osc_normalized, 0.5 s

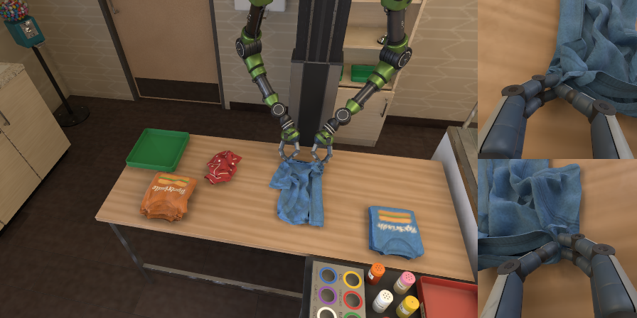R 297 -80 39, 62 2 -79, -11 -99 -10, 0, tips 0 -7 141, 12 8 144, -12 9 144. L 297 75 40, 62 -2 -79, 10 -99 10, 0, tips 0 5 141, 12 -6 144, -12 -6 144. Base. Camera 1380 -18 1190, -66 -19 -73, -22 97 -6

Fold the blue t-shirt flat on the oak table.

[-0.031, -0.009, 0.009, 0.006, 0.108, 0.005, 1.00, 0.000, -0.104, 0.066, 0.000, 0.093, 0.048, 0.000, 0.081, 0.038, -0.033, 0.007, 0.008, -0.017, 0.102, -0.001, 1.00, 0.000, 0.118, 0.078, 0.000, -0.098, 0.052, 0.000, -0.100, 0.054, 0.000, 0.000, 0.000]
